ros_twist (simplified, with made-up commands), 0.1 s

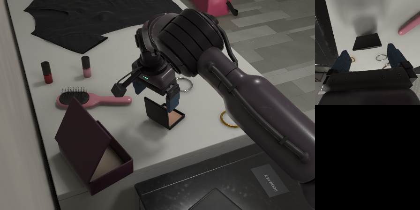R 521 38 112, 8 -16 -98, 89 45 1, 94. Camera -86 320 668, 68 -32 -66, -40 -92 3

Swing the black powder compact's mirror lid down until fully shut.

twist: {linear: {x: 0.000, y: 0.002, z: -0.071}, angular: {x: 0.00, y: 0.00, z: 0.00}}
gripper: {position: 0.094}
